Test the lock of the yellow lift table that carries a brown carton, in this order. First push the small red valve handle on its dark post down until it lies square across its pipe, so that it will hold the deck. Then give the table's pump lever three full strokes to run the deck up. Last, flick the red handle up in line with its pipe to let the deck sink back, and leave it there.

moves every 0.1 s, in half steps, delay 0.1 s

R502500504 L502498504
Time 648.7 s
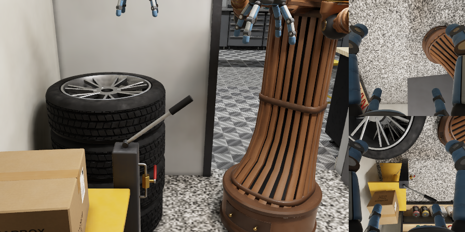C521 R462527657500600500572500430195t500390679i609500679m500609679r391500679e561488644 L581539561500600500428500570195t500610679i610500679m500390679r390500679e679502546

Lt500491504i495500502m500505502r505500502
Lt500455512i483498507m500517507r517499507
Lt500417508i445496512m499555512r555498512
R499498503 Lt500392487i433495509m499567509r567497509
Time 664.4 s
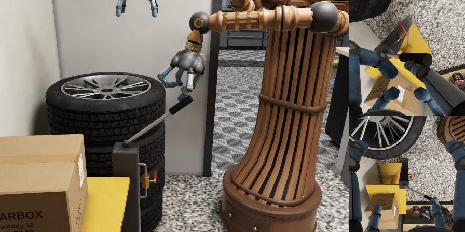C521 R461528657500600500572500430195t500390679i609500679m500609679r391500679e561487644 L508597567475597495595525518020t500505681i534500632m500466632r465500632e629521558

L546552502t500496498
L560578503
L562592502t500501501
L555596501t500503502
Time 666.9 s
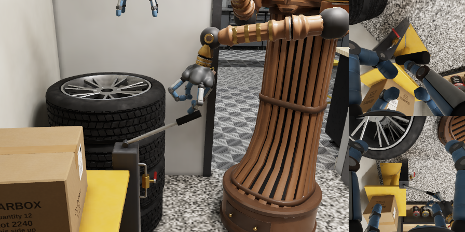C521 R462527657500600500572500430195t500390679i609500679m500609679r391500679e561488644 L517608567474597495595526518020t500505681i534500632m500466632r465500632e637524553

L458448506
L468470512499498503500t500499500
L466492531497496504500t500501501
L458506550496496506500t500497498
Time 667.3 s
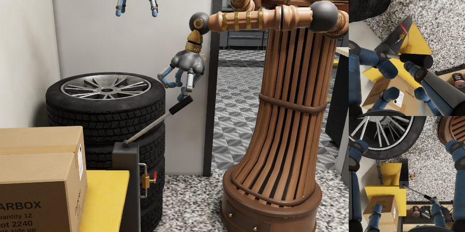C521 R462527657500600500572500430195t500390679i609500679m500609679r391500679e561487644 L507598568474597495595526519019t500504681i534500632m500466632r465500632e629520558

L449520573496496509500t500497498
L446530584496494509500t500497498
L451542590496494509500
L458550586495494512500
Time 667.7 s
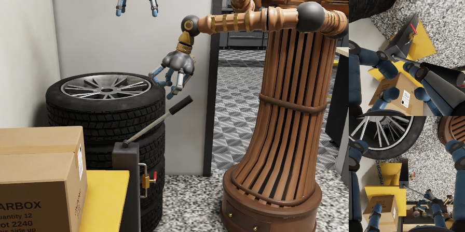C521 R462527657500600500572500430195t500390679i609500679m500609679r391500679e561487644 L496602582470595492593531522016t500501679i534500632m500466632r465500632e619522565

L471556575495494512500
L482560563496496511500
L498566546498496510500e481544512
L513574529497496508500e492550502
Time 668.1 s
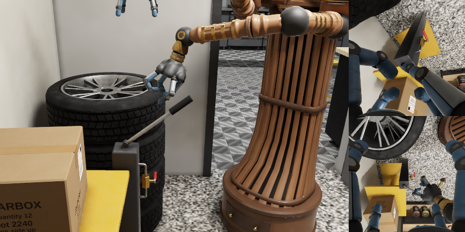C521 R461527657500600500572500430195t500390679i609500679m500609679r391500679e561487644 L489615598464592487589538524015t500500679i534500632m500466632r465500632e610527571

L522584509497496508500
L530592494496494511500
L537600481496494511500
L535598471496494511500
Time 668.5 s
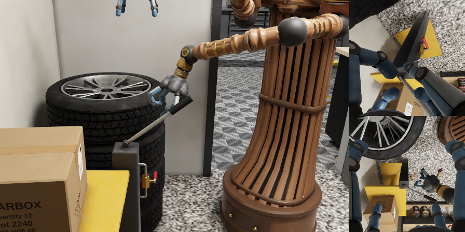C521 R461528657500600500572500430195t500390679i609500679m500609679r391500679e561487644 L492633601459590483586544527015t500500679i534500632m500466632r465500632e611537570

L530600462496494511500
L526602462497494513500
L518600460497494513500
L510600461496496511500e517584503
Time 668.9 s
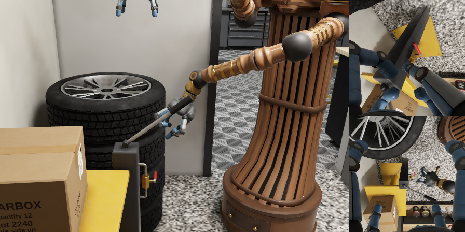C521 R462527657500600500572500430195t500390679i609500679m500609679r391500679e561487644 L498655593453586479581551530015t500500679i534500632m500466632r465500632e616550566

L501602462496496511500e513592513
L494604465496494511500e504592525
L482602469496494511500
L474600475496494511500
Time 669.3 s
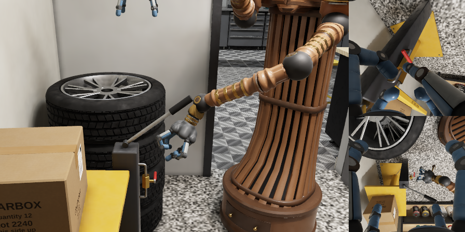C521 R462527657500600500572500430195t500390679i609500679m500609679r391500679e561487644 L498678585448582476575557532015t500500679i534500632m500466632r465500632e619568568

L468584481496494511500
L465564489496496511500
L468536494497498508500
L474512497
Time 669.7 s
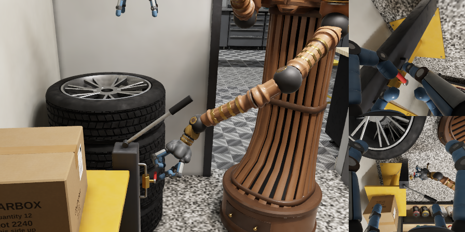C521 R461527657500600500572500430195t500390679i609500679m500609679r391500679e561488644 L491697581444578473570563533015t500500679i534500632m500466632r465500632e615583580

L477492498
L479484499
L487474500
L496466502
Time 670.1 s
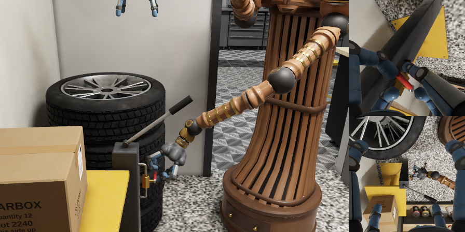C521 R462527657500600500572500430195t500390679i609500679m500609679r391500679e561488644 L485698580442577472569564533015t500500679i534500632m500466632r465500632e611585585

L501454502
L501442497t500496498
L503438487t500494497
L506442477t500492496
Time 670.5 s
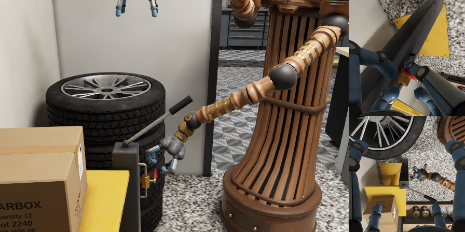C521 R461528657500600500572500430195t500390679i609500679m500609679r391500679e561488644 L484689580442577472569564533020t500506682i534500632m500466632r465500632e612579580

L505450462t500491495
L505460453t500490495
L507472452t500490494
L507482461t500490495
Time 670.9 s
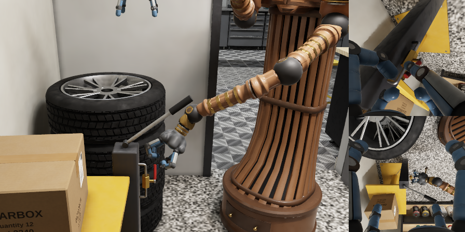C521 R461527657500600500572500430195t500390679i609500679m500609679r391500679e561488644 L485680574442577472569564533018t500503680i534500632m500466632r465500632e614572575

L512490489t500492496
L522496516
L540494536t500496497
L558492552t500502501
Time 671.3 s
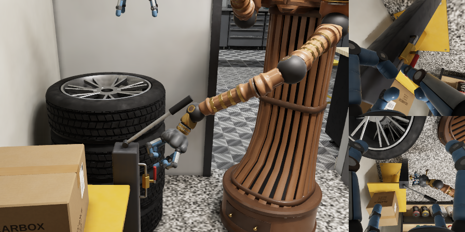C521 R461528657500600500572500430195t500390679i609500679m500609679r391500679e561488644 L487677571442577472569564533009t500494676i534500632m500466632r465500632e616570572

L570484554t500506503
R504498503 L578480557t500506503
R503498501 L581478558t500504502e545504470
L578478557
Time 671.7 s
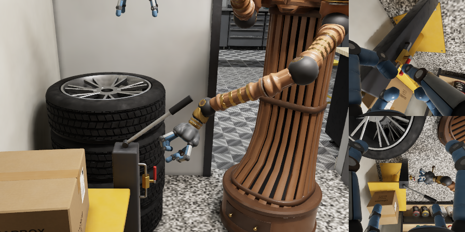C521 R462527657500600500572500430195t500390679i609500679m500609679r391500679e561488644 L501674582442576472569565533013t500498678i534500632m500466632r465500632e625569564

L575478554
L568478551
L554482540
L537488528
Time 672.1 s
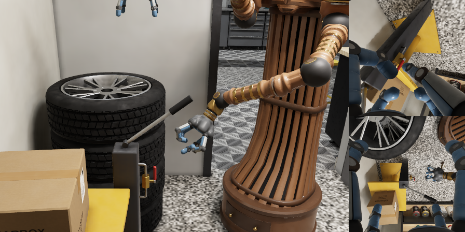C521 R462527657500600500572500430195t500390679i609500679m500609679r391500679e561488644 L517669594442576472569565533014t500500679i534500632m500466632r465500632e634569558

R502498504 L520494517
hold
L503498501
hold
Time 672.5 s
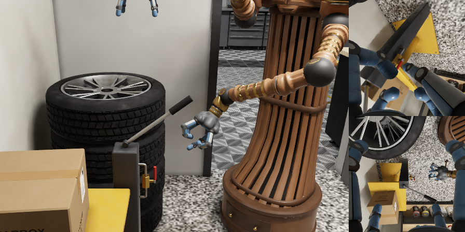C521 R462527657500600500572500430195t500390679i609500679m500609679r391500679e561488644 L522668597442577472569564533014t500500679i534500632m500466632r465500632e636569557

Lt500501501i500500501r500500501
Lt500516506i504500513m500496513r496500513
Lt500552513i524500537m500476537r476500537
Lt500580507i555500545m500445545r445500545
Lt500587494i569500531m500432531r432500531
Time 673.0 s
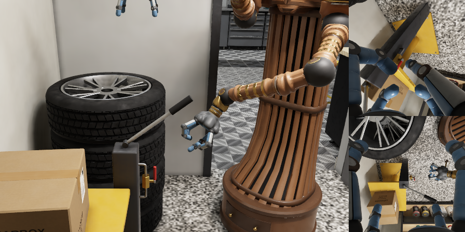C521 R462527657500600500572500430195t500390679i609500679m500609679r391500679e561488644 L522667597442577472569564533039t500519686i540500648m500460648r460500648e636569557

Lt500557490m500449511
Lt500528492
Lt500512496i508500499m500492499r492500499
Lt500506497
